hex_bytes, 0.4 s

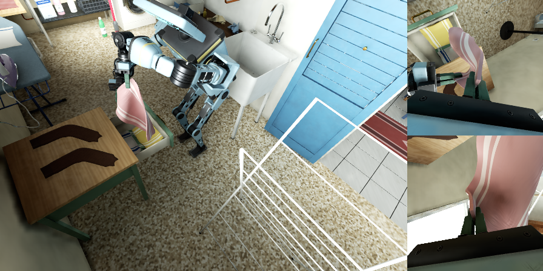R -383 807 792, 11 15 -98, 98 12 13, 4. L -309 699 788, -3 93 -37, 7 -37 -93, 4. Base. Camera 1806, 8 81 59, 100 -10 0

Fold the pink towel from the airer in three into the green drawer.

800800800800800800F2E800800800800800800F8A800800800
